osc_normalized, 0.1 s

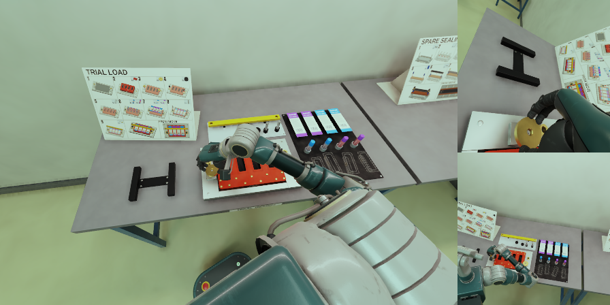R 417 -142 960, 0 0 -100, 76 65 0, 40, tips 15 19 124, 24 74 125, 6 74 125, -10 43 56, -22 42 51. Base. Head -30 56. Camera 113 -40 1540, 48 -28 -83, -50 -87 0

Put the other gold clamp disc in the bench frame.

[0.004, -0.007, -0.021, 0.000, 0.000, 0.000, 0.47, 0.000, 0.000, 0.000, 0.000, 0.000, 0.000, 0.000, 0.000, 0.000, 0.000, 0.000, 0.000, 0.000, 0.000, 0.000, 0.000, 0.000, 0.000, 0.000, 0.000]
